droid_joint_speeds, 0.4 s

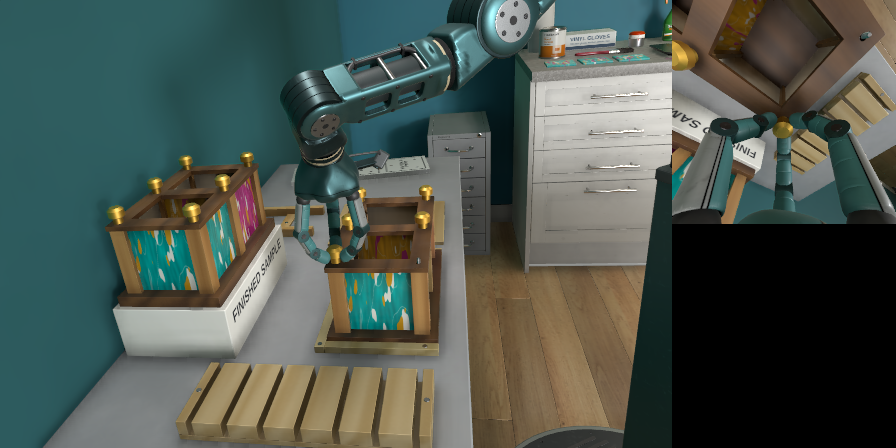R joints -90 46 38 -36 -100 -67, 140 498 157, 0 0 -100, -92 40 0, 18, tips 0 -18 151, 14 8 152, -16 9 151. Torso joints 833. Base. Camera -560 735 525, 86 -30 -40, -37 -92 -11

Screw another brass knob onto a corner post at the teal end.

[-0.02, -0.18, 0.36, -0.10, 0.11, -0.46, 0.97, 0.000, -0.036, 0.022, 0.042, 0.027, 0.038, -0.043, 0.028, 0.038, 0.000, 0.000, 0.000, 0.000]
